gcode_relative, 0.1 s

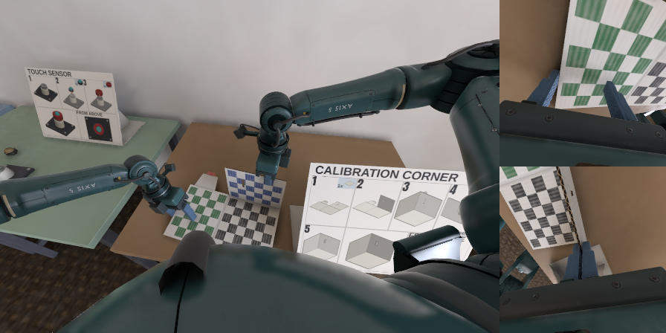R 389 -148 164, 0 -1 -100, 85 -52 0, 2. L 422 120 26, -14 -22 -97, -50 -83 26, 71. Base. Camera 105 -20 561, 64 -17 -75, -25 -97 0

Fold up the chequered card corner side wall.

T1 G91 G1 X0.0 Y0.0 Z-6.8 A0.0 B-0.2 C0.0 S0.0
T2 G91 G1 X-0.7 Y-0.8 Z7.0 A0.0 B0.0 C0.0 S70.0
